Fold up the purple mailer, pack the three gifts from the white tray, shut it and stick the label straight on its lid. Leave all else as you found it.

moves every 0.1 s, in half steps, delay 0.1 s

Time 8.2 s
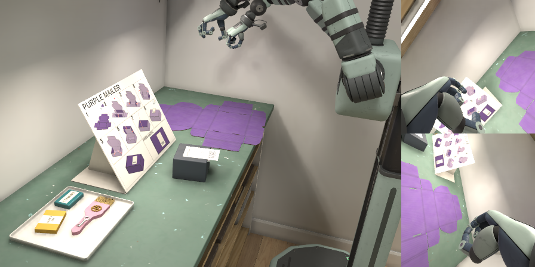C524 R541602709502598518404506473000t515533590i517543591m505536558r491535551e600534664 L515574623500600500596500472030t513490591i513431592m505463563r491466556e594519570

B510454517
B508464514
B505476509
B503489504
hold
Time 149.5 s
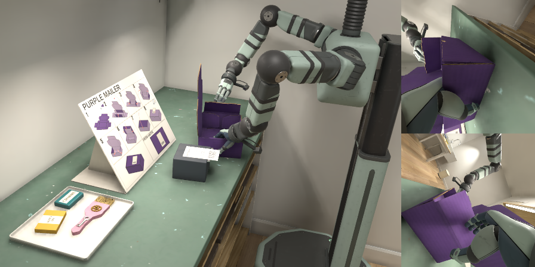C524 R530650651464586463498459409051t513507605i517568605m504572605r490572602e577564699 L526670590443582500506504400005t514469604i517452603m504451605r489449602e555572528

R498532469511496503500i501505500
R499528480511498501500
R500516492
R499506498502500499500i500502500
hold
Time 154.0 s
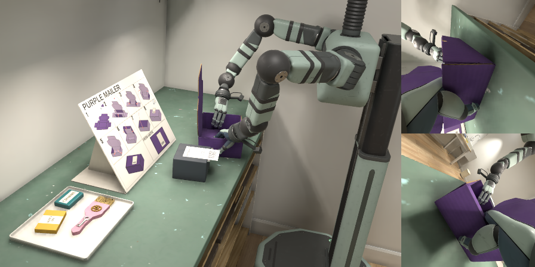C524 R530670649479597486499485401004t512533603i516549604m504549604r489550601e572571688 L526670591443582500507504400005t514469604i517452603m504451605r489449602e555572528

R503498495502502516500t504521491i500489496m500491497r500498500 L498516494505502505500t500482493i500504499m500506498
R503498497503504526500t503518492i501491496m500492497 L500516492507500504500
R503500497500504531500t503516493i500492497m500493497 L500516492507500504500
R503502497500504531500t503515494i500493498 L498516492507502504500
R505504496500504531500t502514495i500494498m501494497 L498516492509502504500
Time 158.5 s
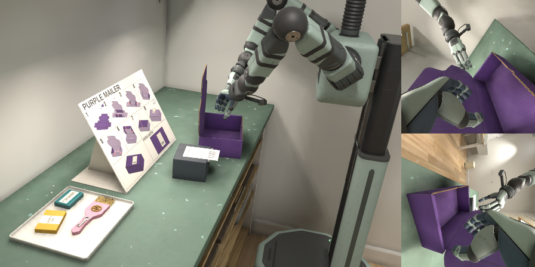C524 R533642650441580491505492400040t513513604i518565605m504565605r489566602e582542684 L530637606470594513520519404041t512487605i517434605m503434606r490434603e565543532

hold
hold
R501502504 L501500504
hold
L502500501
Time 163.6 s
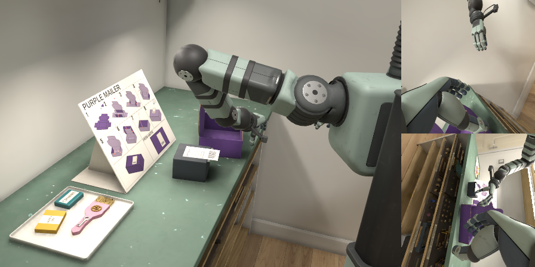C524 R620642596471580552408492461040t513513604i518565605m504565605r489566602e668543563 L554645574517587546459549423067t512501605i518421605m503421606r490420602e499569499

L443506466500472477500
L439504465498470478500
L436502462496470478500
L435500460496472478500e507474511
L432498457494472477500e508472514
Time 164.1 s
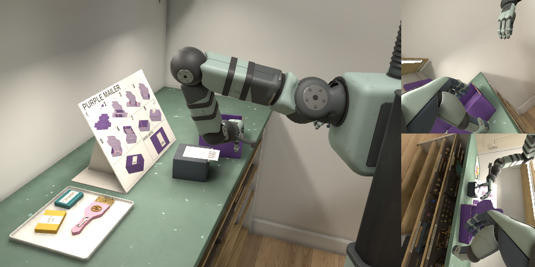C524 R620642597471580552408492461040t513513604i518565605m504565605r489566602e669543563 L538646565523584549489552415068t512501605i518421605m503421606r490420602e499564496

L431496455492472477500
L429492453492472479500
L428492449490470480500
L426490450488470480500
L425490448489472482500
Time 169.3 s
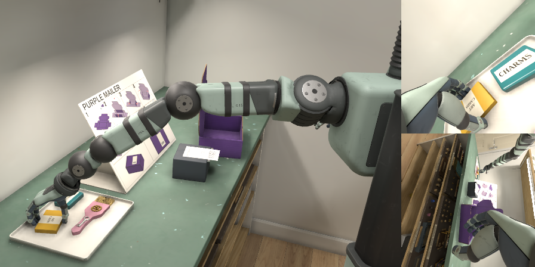C524 R620642596471580552408492461040t513513604i518565605m504565605r489566602e669543563 L412670479499600500600501499054t512494605i517428605m503427605r490427602e497584483

Lt501478497i500512499m500506499r500505500
Lt503464491i500520497m500509498
Lt503462489i500522496m500511498r500506500
L503498497t503461488i499526495m500514498
Lt502464490i499524496m501513498
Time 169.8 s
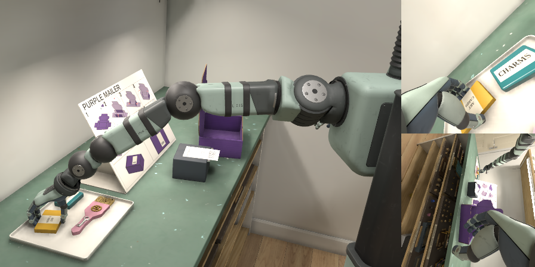C524 R620642596471580552408492461040t513513604i518565605m504565605r489566602e669543563 L412670479500600500600500499049t513490605i517429605m503429605r489429602e497584483

Lt501470493i500520497m501510499
Lt500477496i500515498m501508499r500503500
Lt499484497i500511499m500506499
Lt499488499i500508500m500504500r500502500
Lt499491499i500506500m500503500
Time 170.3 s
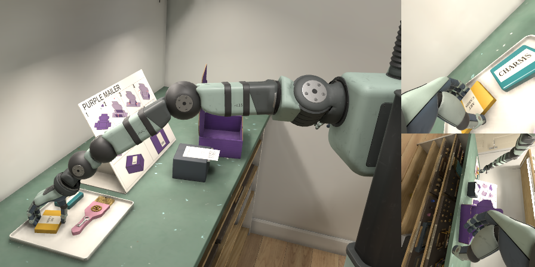C524 R620642596471580552408492461040t513513604i518565605m504565605r489566602e669543563 L412670479500600500600500499051t513493604i518430605m503429605r489429602e497584483

Lt499490500i500507500
Lt500484498i500510499m500504499
L504492499t501473495i500515498m500507499r501503500
L504460499t503461489i500522496m500511498r501505500
L507426504i499522496
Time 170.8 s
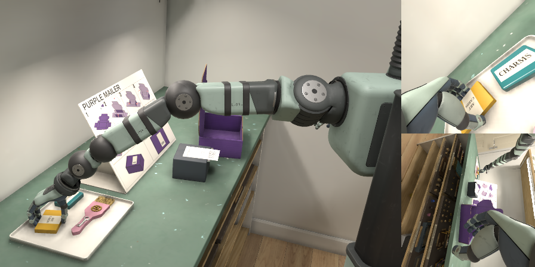C524 R619642596471580552408492461040t513513604i518565605m504565605r489566602e669543563 L413665479500600499600500499049t513491604i518430605m503429605r490429602e497581485

L528422517499490504500t502465491i499521496
L550436532499480511500t501470494i499518498m500509499e518406580
L570452545498474515500t500478496i500513498m501507499r500503500
L587466551498472517500t500484498i500510499m501505500r500502500
L597474552496474516500t499488499i500508500m500504500
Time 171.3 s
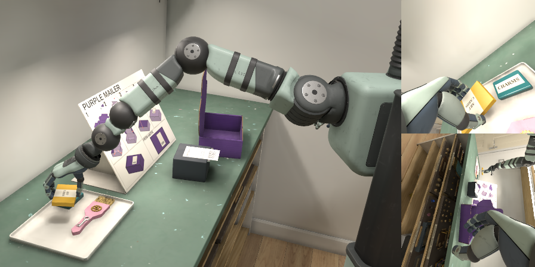C524 R620642597471580552408492461040t513513604i518565605m504565605r489566602e669543563 L426652488489599498598511517050t512492604i518430605m504429605r490429602e503557507

L601478551495474514500t499491500i500506500m500503500r500501500
L601480551497476513500t500489500
L601480551497480513500t501482498i500509499m500504499r500502500
L601480549496482509500t502471495i500516498m500508499r500503499
L600482547498486507500t504459487i499523495m500512497r500505499
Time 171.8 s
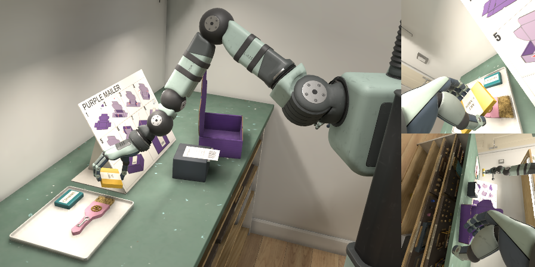C524 R620642597471580552408492461040t513513604i518565605m504565605r489566602e669543563 L453646503477597492590524536050t512492605i518430605m503430605r490429602e518545525

L599484550498488507500t504459487i499524495r500506499
L597486550500490506500t503462489i499523496
L599486551499492504500t502467492i500519497m501510498r500505500
L598488554499494502500t500474495i500515498m501507499r500504500
L594488555499496502500t499481497i500511499m501505499r500503500
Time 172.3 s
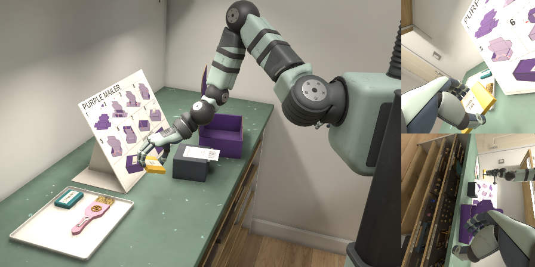C524 R620642597471580552408492461040t513513604i518565605m504565605r489566602e668543563 L482642519472595489585530543049t513492605i517430605m503430605r489430602e537542541

L593490559t499486499i500508500m500504500r501502500
L590492562t499489499i500507500m500503500r501501500
L586494565499502498500t499491500i500506500m500502500
L581494569501506496500t500485498i500508499m500503499
L578496574500508494500t501475496i500513498m500506499r500503500
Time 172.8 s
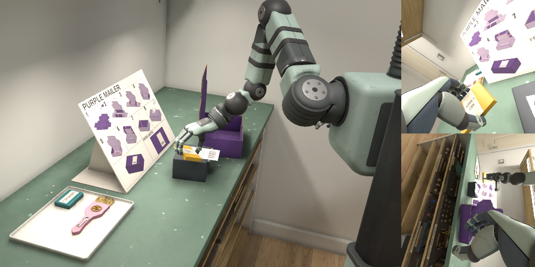C524 R620642597471580552408492461040t513513604i518565605m504565605r489566602e668542563 L506640538473596489586529541050t512493604i518430605m503430605r490429602e559539548

L572500580500512494500t503463490i500520496m500510498r500505500
L565500586502514491500t503460489i499523496m500512498
L558502590501516489500t503464490i499521496m500511498
L551504596501518489500t502469493i499518497m501509498
L542508598501520489500t501475495i500515498m501507499r500503499
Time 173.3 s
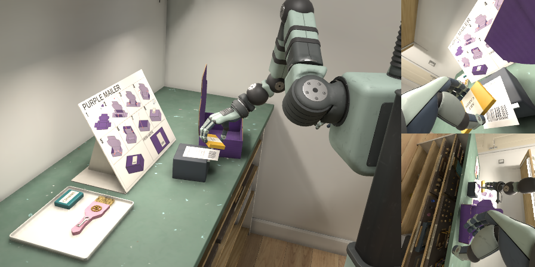C524 R620642597471580552408492461040t513513604i518565605m504565605r489566602e668542563 L523641563480598493594521528049t512492605i517430605m503430605r490430602e572538549

L534508601503520487500t500482498i500511499m500505500
L526508603503522487500t500486499i500508500m500504500r500502500
L518510603503524487500t500489500i500506500m500503500
L510512605504524484500t500491500i500505500m500502500r500501500
L502512605504524484500t500485498i500508499m500503499
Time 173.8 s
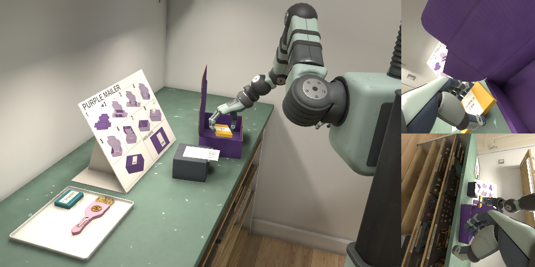C524 R620642597471580552408492461040t513513604i518565605m504565605r489566602e668542563 L529644590491600497599509509051t512493605i518430606m503430606r490430602e574544552

L498512606502526485500t501473495i500514498m500507498r500503500
L495512603503526487500t503461489i499522496m501511498r500505500
L494506562504516493500t503460488i499524495m501512498
L497500519t503463490i499522496m500511498
L499498498502500499500t502468492i500519497m500510498
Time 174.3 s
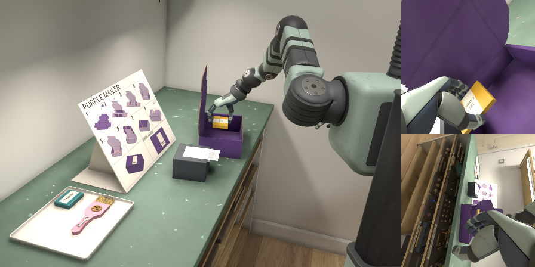C524 R620642597471580552408492461040t513513604i518565605m504565605r489566602e668542563 L529646610500600500600500492049t512491605i517430605m503430605r489429602e570552556

L501498496t501475495i500515498m500508499r500504500
Lt500482497i500511499m501505499r500503500
L501504498t500488499i500507500m500503500r500502500
L503534497t500491500i500506500m500502500r500501500
L508570498t500492500i500505500
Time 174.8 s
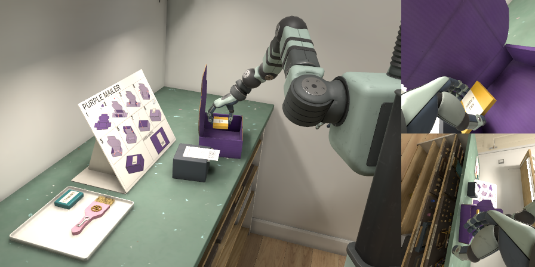C524 R620642596471580552408492461040t513513604i518565605m504565605r489566602e668542563 L529649610500600500600500493051t512493604i517430605m503429605r489430602e570555557

L510588497t500487499i500507499m500503499
L507588496t501477497i500512499m500506499r501502499
L505570496t502464492i500520497m501510499r501504499
L503550495t503459488i499523496m501512498r500506499
L501522498t503461489
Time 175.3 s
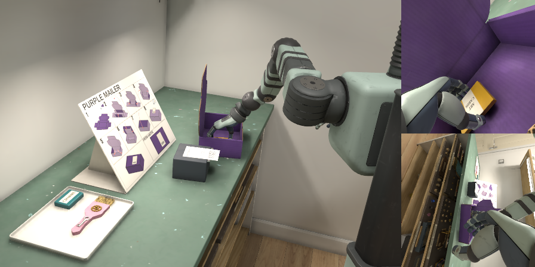C524 R620642597471580552408492461040t513513604i518565605m504565605r489566602e668542563 L531671610500600500600500493049t512492605i517430605m504430605r490430602e570571562

Lt502464490i499521496m500511498
Lt502469493i500518498m500509499r501504500
Lt501476496i500514499m500507499
L501502496t500484498i500509499m500504499r500502500
Lt500494500i500504500m500502500r500501500
L499502496499500498500t500499500i499500500m500501500r499500500
Lt499500500m500499500r500499500
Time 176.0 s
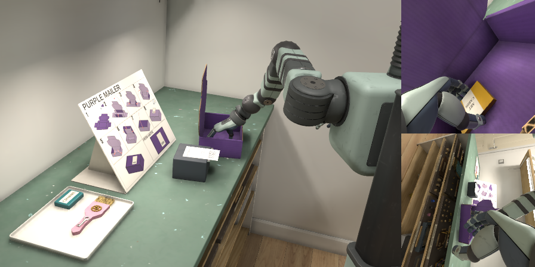C524 R620642596471580552408492461040t513513604i518565605m504565605r489566602e668542563 L531671610500600500600500493052t513494605i517430605m503430605r490430602e570572562

Lt500499500i500499500
Lt500499500i500498500m500498500r500498500
Lt500501500i500497500m500497500r500497500
Lt500506499i500492500m500492500r500494500
Lt500509499i500488499m500488500r500491500
Lt500506500i501487499m500488500r500494500
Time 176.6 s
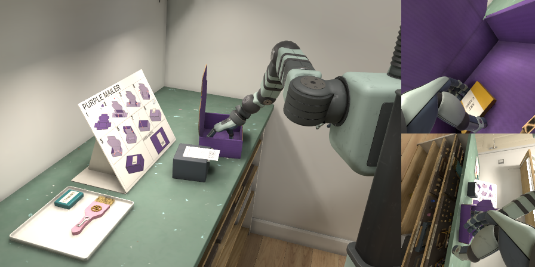C524 R620642596471580552408492461040t513513604i518565605m504565605r489566602e668542563 L531671610500600500600500492065t512499604i517422605m503423605r489423602e570572562

Lt500501500i501494499m500490500r500498500
Li500502500r500501500
Li500505501
Li500505500
Li500503500m500499500
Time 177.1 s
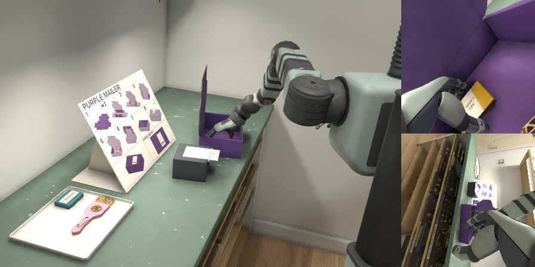C524 R620642596471580552408492461040t513513604i518565605m504565605r489566602e668542563 L531671610500600500600500493070t512500604i518421605m503415605r489421602e570572562

Li500501500
L499496498m501500501
L499460498m501501501
L499416498m500503500
L501394489500498500500m499504500
L505402474499496502500m499504500
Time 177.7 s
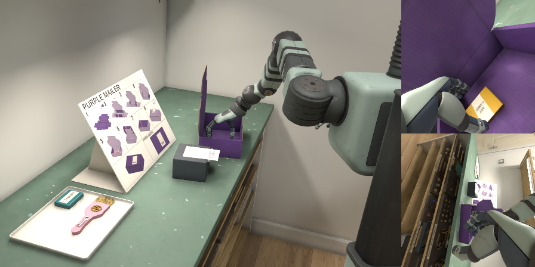C524 R620642597471580552408492461040t513513604i518565605m504565605r489566602e668542563 L531654609500600500600500494068t512500604i518421605m503418605r489421602e570559559

L509428450494488510500m500503500
L511456426488478518500m500502500
L506472409487474520500
L500480401489474520500m500501500
L490484397488478518500e520484490
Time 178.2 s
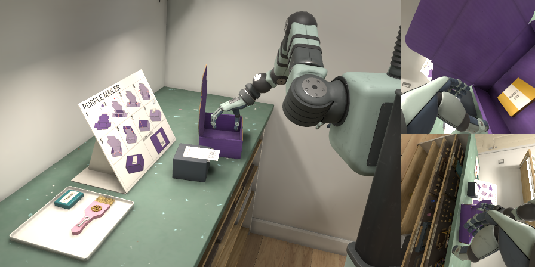C524 R620642597471580552408492461040t513513604i518565605m504565605r489566602e668542563 L531644586485598489598516513067t512500604i518421605m503421605r489421602e577547554

L480484396490480515500e512484490
L469484401492482515500
L461486405491486513500
L451488406492488510500
L446490411494490508500
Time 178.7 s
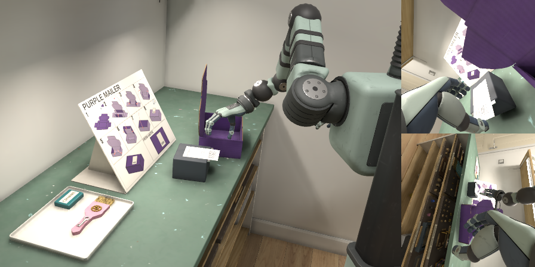C524 R620642597471580552408492461040t513513604i518565605m504565605r489566602e668542563 L520640559476595479592529525067t512500604i518421605m503421605r489421602e575542551

L441490413496494507500
L435492416497496505500
L430494420499498502500
L427496423501500502500
L424498428502504501500
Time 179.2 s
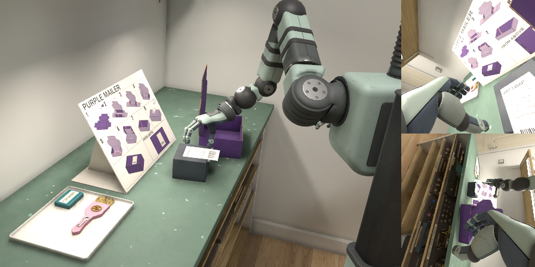C524 R620642596471580552408492461040t513513604i518565605m504565605r489566602e668542563 L503638539473594477591533527067t512500604i518421605m503421605r489421602e562540549

L419500431502506499500
L416502436503508497500
L415504438505510496500
L413506441507514496500
L408508444509516493500
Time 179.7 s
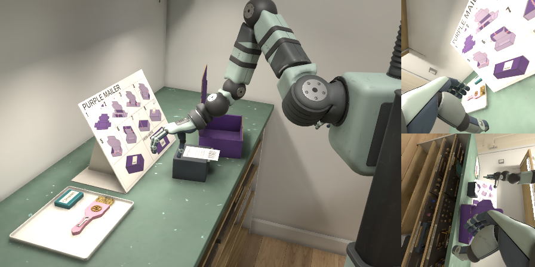C524 R620642597471580552408492461040t513513604i518565605m504565605r489566602e668543563 L477640521475595484594528518067t512500604i518421605m503421605r489421602e539539540

L407510449508518492500
L406512453510518491500
L403514458511522489500
L404516462511524487500
L404520466513528486500
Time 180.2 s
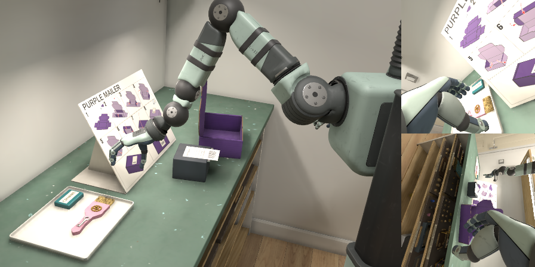C524 R620642596471580552408492461040t513513604i518565605m504565605r489566602e669543563 L452644511483598496598518504067t512500604i518421605m503421605r489421602e517539516

L408522474515528486500
L412524481516528483500
L415524486516530483500
L425524490517528485500
L433524491515526486500
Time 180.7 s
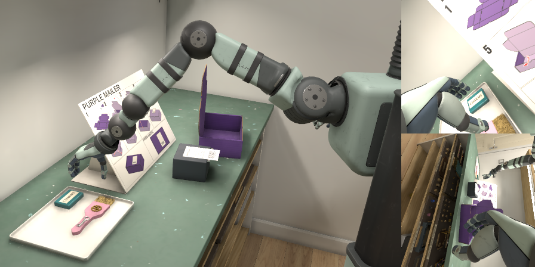C524 R619642596471580552408492461040t513513604i518565605m504565605r489566602e669543563 L428651506499599512598503478067t512500604i518421605m503421605r489421602e502556497

L457516493509520489500
L482504497
hold
hold
hold
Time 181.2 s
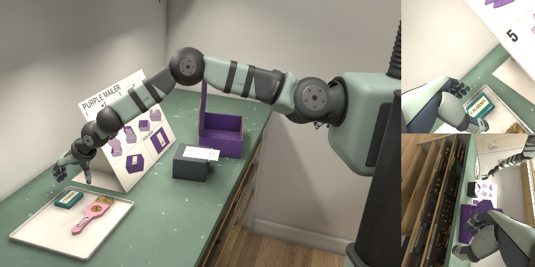C524 R620642597471580552408492461040t513513604i518565605m504565605r489566602e669543563 L423654506506599516595500470067t512500604i518421605m503421605r489421602e499565491

hold
L488528495t500496500i500503500m500502500r500503500
L476554496t500494501m500501500
L476558494t501482500i500510501m500505500r500503500
L482552495502498501500t500499500i500501500m500502500
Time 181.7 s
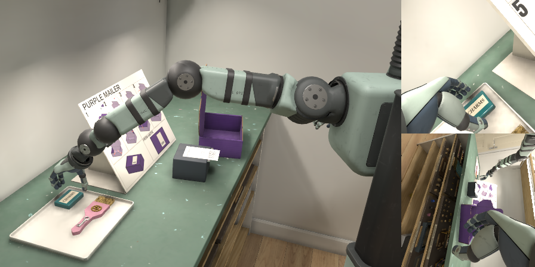C524 R619642596471580552408492461040t513513604i518565605m504565605r489566602e669543563 L418665505506598516595499470051t513489605i518428606m503424605r490424602e497577486

L495542495i500499500
L501532498
L504518499
hold
hold
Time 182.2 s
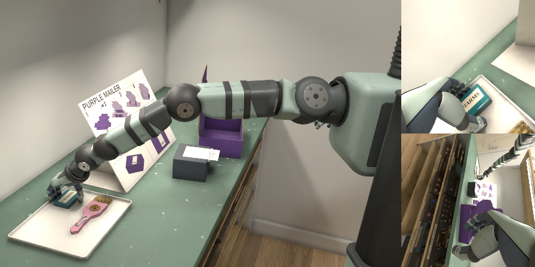C524 R620642596471580552408492461040t513513604i518565605m504565605r489566602e669543563 L417670505504598517596501471058t512496604i518425605m503427605r490425602e497585482

Lt500498500i500501500m500501501r500502500
Lt500494500i500505500m500505501r500505500
Lr500505500
Lt500495500i500504500m500505500r500505500
Lt500495500i500504500m500505500r500505500
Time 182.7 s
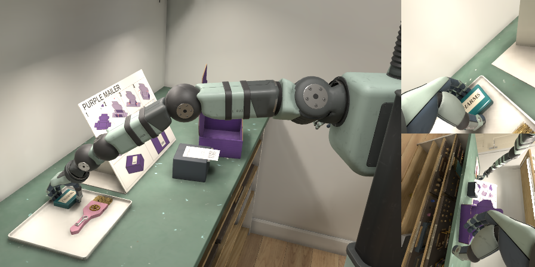C524 R620642596471580552408492461040t513513604i518565605m504565605r489566602e668543563 L417670505504598517596502471049t512491604i518430605m504430605r490430602e497585482

Lt501500500i500505500
Lt501486499i500507500r500502500
Lt502471494i500514498m500507499r500503500
Lt503459487i500520496m500511498r500505499
L507502496t503462487i499521495
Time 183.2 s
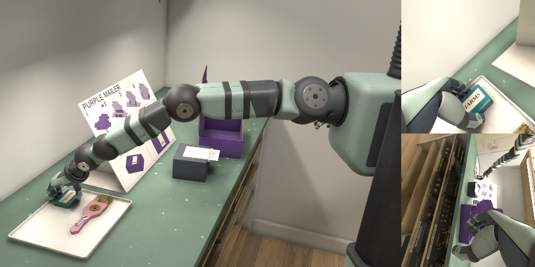C524 R620642596471580552408492461040t513513604i518565605m504565605r489566602e669543563 L417670505504598517596501471044t513488604i518431606m504431605r489432602e497585482

Lt502462487i499523495m500513498
L507500496t501466489i500521496m500512498
Lt500472493i500517498m500510499r501505500
Lt499480495i500513498m500507499r501503500
Lt499485498i500510499m500506500r500502500
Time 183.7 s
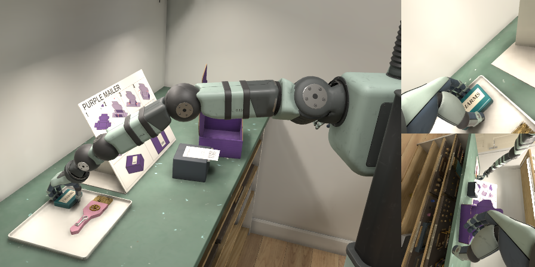C524 R620642596471580552408492461040t513513604i518565605m504565605r489566602e669543563 L417670505504598517596501470045t513488605i517431605m504431605r490431602e497585483

Lt498489498i500507499m500504500r500502500
Lt499491499i500506500
L506494498t499488499i500507500
L508462498t500481497i500510499m500507499r500503500
L510428497499500498500t502470493i500516497m500509498r500504500
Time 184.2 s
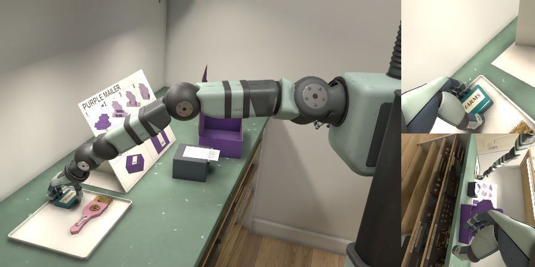C524 R619642596471580552408492461040t513513604i518565605m504565605r489566602e669543563 L417665505505598517596500470045t512489605i518432606m504432605r489432602e497581484

L526420497495498491500t503465490i499519496m500511498r500505499
L548434493493492481500t503466490e511416534
L566452492491488474500t503468491i500517497m500510498
L578466491489486468500t502472493i500515498m500509499
L590470494487486466500t501477495i500513498m500507499r501503500
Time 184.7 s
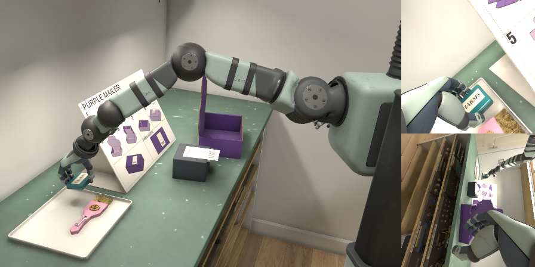C524 R620642596471580552408492461040t513513604i518565605m504565605r489566602e669543563 L434651503525596510596478481044t513489605i517432605m503432605r489432602e500559495

L598470500485486467500t500482497i500510499m500506499r501502500
L604472507485488469500t499487498i500507499m501504499
L605474511488488470500t499489499i500506500r500502500
L604476517488488472500t499490499i500505500m500503500r500501500
L604478523489490474500t500485498i500508499m500505499r500502500
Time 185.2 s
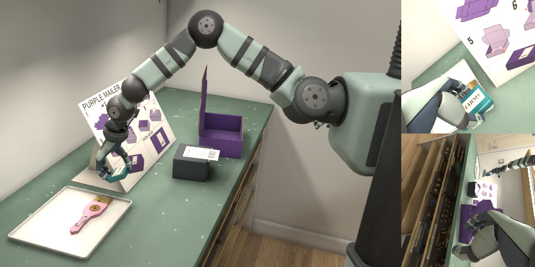C524 R620642596471580552408492461040t513513604i518565605m504565605r489566602e669543563 L462644506549587504587451497046t512490605i518432606m503431605r490431602e510543507

L604480531490490478500t501476495i500513498m500507499r500503500
L603480536491492482500t502467491i500518497m500510498r500505499
L601482543491492484500t502467491m500510498
L599484550492494488500t502469492i499517497
L593486553493494491500t502471493i499516497m500509498
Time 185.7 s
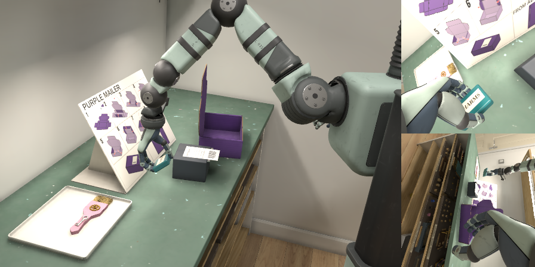C524 R620642597471580552408492461040t513513604i518565605m504565605r489566602e669543563 L490639518560580501579440507044t512489604i518432605m503432605r489432602e524532518

L591488558496496493500t501476495i499513498m500508499r500504500
L588490563496496495500t501480497i500511499m500506499r500503500
L583490568498496499500t500484497i500509499m501505499r501502500
L578492574499498502500t500486498i500507499
L574494579499500504500t500487498m500504499
